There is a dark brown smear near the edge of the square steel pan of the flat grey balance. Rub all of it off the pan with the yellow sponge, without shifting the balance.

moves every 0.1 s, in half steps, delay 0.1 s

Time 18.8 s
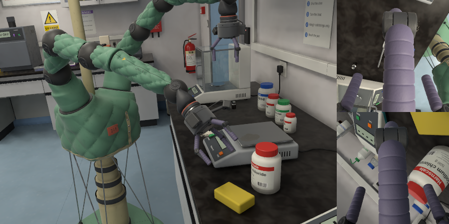C519 R535595429552559438462581545102e432531510 L560552538500600500435500424102e498489601

hold
R498496502
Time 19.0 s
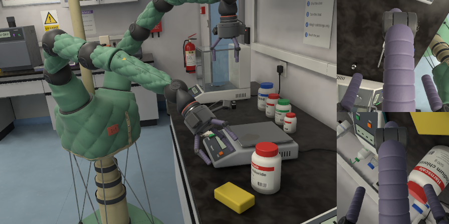C519 R535595429552559438462581545102e432531510 L560552538500600500435500424102e498489601

hold
hold
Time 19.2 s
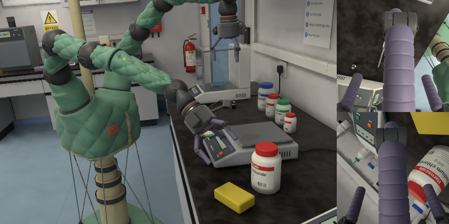C519 R535595429552559438462581545102e432531510 L560552538500600500435500424102e498489601

hold
hold
